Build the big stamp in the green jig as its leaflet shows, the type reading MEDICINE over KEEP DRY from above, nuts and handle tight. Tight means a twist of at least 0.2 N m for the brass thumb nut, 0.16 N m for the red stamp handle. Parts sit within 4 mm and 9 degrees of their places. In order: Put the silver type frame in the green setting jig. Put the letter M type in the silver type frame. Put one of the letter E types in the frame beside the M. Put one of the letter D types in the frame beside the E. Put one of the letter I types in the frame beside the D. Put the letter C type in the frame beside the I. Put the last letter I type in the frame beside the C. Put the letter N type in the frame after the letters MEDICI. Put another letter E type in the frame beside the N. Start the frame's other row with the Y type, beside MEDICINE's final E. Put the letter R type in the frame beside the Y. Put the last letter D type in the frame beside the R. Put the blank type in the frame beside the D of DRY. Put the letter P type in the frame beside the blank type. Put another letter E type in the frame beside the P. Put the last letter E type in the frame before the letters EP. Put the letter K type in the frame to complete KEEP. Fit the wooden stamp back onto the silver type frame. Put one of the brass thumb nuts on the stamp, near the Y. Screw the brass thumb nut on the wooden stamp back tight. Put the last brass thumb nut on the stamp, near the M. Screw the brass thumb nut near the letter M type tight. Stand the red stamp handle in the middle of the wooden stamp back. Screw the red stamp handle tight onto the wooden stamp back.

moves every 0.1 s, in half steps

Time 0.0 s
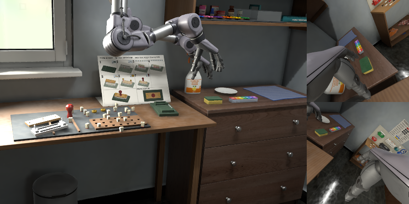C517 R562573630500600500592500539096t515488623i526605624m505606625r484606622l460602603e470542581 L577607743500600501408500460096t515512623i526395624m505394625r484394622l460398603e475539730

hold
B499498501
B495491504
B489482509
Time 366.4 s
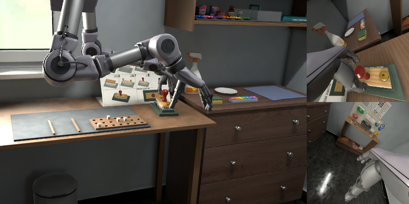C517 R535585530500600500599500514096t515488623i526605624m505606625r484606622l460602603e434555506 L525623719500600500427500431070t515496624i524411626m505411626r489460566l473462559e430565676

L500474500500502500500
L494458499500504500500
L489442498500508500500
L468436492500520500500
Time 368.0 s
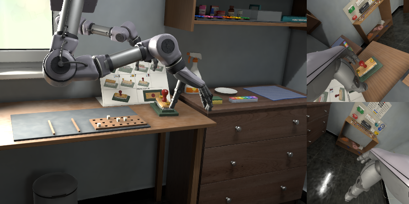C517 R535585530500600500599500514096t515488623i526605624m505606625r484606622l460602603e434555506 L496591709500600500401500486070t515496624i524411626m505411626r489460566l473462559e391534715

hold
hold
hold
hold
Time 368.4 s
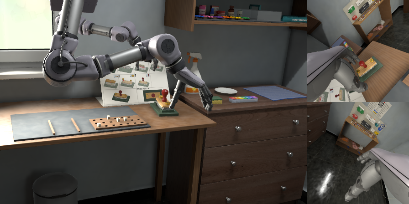C517 R535585530500600500599500514096t515488623i526605624m505606625r484606622l460602603e434555506 L497591709500600500401500486070t515496624i524411626m505411626r489460566l473462559e391534715

hold
hold
hold
hold
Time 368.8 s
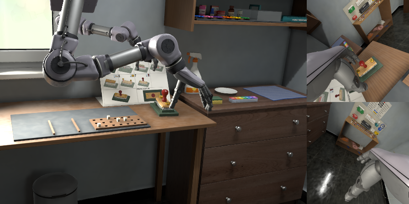C517 R535585530500600500599500514096t515488623i526605624m505606625r484606622l460602603e434555506 L497591709500600500401500486070t515496624i524411626m505411626r489460566l473462559e391534715

done
